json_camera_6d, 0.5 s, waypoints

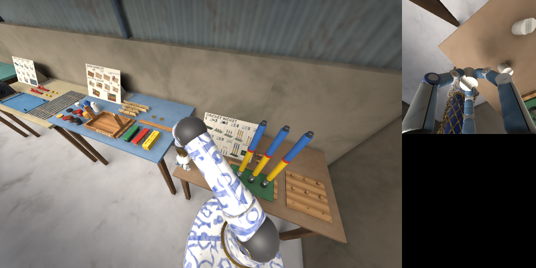R -105 213 902, -1 66 75, 100 -3 3, 25, tips 0 -20 146, 17 10 146, -20 12 146. Base. Camera 918, 0 -66 -75
{"arm": {"position": [-0.105, 0.213, 0.902], "rotation": [-0.044, -0.752, 0.658, 0.999, -0.029, 0.033], "gripper": 0.025, "thumb": [0.000, -0.020, 0.146], "index": [0.017, 0.010, 0.146], "middle": [-0.020, 0.012, 0.146]}, "base": [0.000, 0.000, 0.000]}

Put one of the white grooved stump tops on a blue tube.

{"arm": {"position": [-0.056, 0.112, 0.841], "rotation": [-0.050, -0.749, 0.660, 0.999, -0.035, 0.035], "gripper": 0.010, "thumb": [0.000, 0.001, 0.135], "index": [-0.009, -0.005, 0.129], "middle": [0.005, -0.003, 0.130]}, "base": [0.000, 0.000, 0.000]}
